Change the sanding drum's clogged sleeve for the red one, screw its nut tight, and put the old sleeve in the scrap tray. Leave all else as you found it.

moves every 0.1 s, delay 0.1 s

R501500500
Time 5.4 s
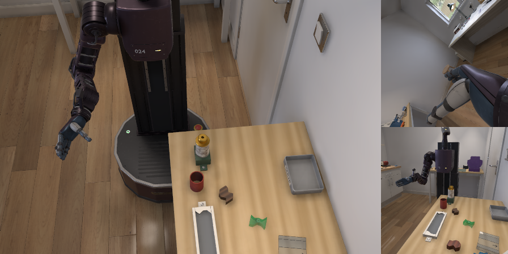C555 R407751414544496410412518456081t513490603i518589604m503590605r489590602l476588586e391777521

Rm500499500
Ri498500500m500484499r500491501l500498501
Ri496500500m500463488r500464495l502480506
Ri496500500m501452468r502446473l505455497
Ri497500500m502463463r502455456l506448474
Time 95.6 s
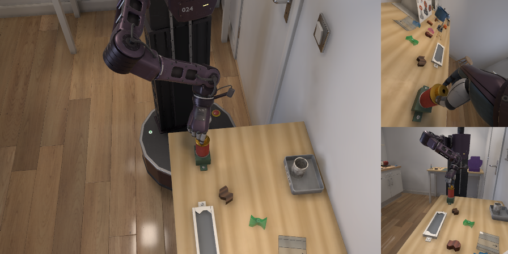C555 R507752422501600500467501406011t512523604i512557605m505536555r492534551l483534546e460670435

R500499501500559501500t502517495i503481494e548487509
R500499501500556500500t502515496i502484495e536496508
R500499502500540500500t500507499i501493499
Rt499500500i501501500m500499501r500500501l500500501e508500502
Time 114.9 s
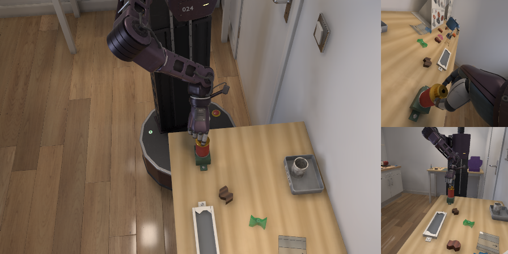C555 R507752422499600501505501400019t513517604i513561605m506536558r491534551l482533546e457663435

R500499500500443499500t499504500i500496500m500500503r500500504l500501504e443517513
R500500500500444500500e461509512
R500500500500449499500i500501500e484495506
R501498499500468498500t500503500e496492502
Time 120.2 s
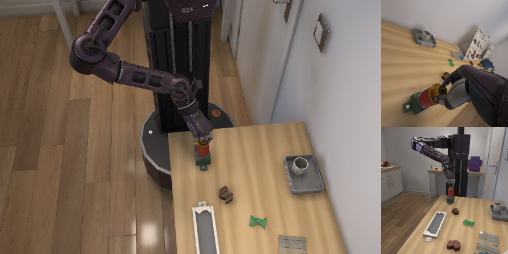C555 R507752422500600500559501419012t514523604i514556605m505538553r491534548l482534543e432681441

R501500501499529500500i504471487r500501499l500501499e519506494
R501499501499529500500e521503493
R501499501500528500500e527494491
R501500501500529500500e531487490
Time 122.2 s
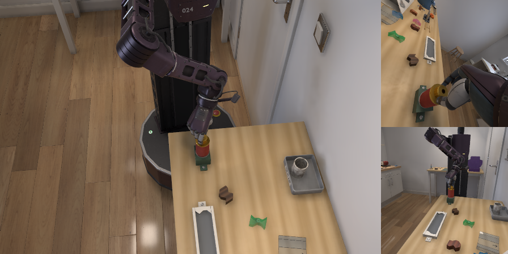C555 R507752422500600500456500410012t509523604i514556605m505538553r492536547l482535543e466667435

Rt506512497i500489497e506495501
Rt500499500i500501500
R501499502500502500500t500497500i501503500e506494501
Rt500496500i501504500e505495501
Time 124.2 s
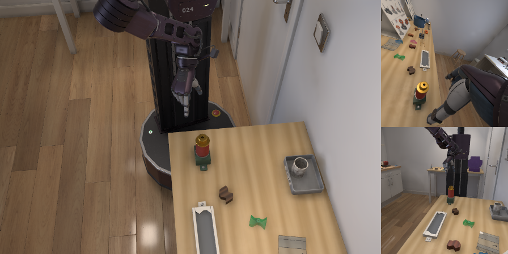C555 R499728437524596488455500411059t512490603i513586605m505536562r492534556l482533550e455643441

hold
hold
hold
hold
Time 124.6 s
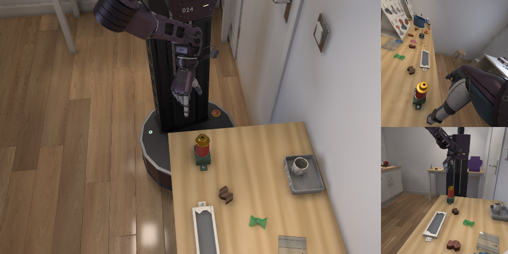C555 R499728437524596488455500411059t512490603i513586605m505536562r492534556l482533550e455643441

hold
hold
hold
hold
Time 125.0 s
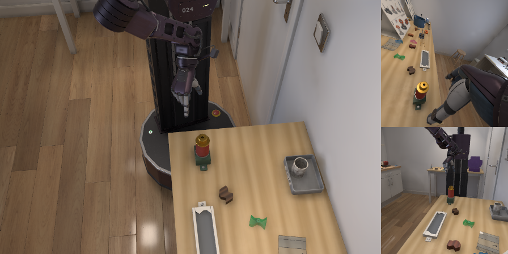C555 R499728437524596488455500411059t512490603i513586605m505536562r492534556l482533550e455643441

done
